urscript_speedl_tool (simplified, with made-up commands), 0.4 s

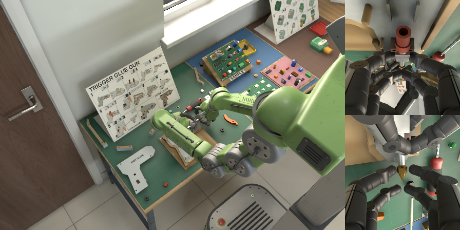R 144 1222 868, -22 93 30, -56 -37 74, 19, tips 18 -17 146, 18 18 146, -18 10 145, -18 -10 144. L 86 1213 826, 55 71 44, -61 -1 79, 13, tips 18 14 145, 18 -15 145, -18 -5 145, -18 4 145. Base. Camera 2009, 0 81 58, 100 0 0

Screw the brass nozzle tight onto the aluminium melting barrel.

right: speedl(in_tool([-0.001, -0.003, -0.002, -1.00, 0.00, 0.00]), a=5)
right: rq_move(231)
right: set_thumb([0.003, 0.012, 0.000])
right: set_index([0.000, -0.010, -0.001])
right: set_middle([0.000, -0.002, 0.005])
right: set_ring([0.000, 0.002, 0.006])
left: speedl(in_tool([0.000, 0.000, 0.000, 0.00, 0.00, 0.00]), a=5)
left: rq_move(255)
left: set_thumb([0.000, 0.000, 0.000])
left: set_index([0.000, 0.000, 0.000])
left: set_middle([0.000, 0.000, 0.000])
left: set_ring([0.000, 0.000, 0.000])
set_base([0.000, 0.000, 0.000])
